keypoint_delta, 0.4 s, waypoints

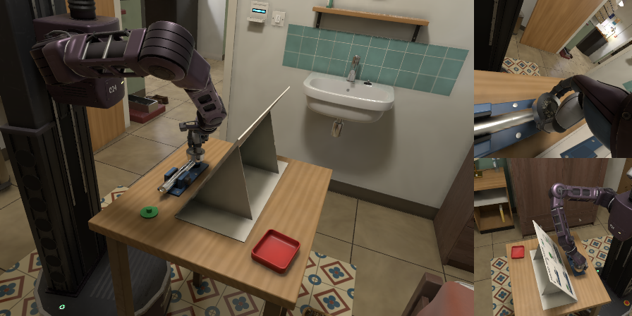R -85 495 884, 0 100 0, -38 0 92, 51, tips 14 7 105, 20 71 105, 5 71 105, -8 34 53, -18 33 47. Base. Camera 1356, 4 50 87, 100 -9 0

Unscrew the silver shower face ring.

R500500501517501533483501470t497532492i499484498m500483496r500500497l500501497 B500500500
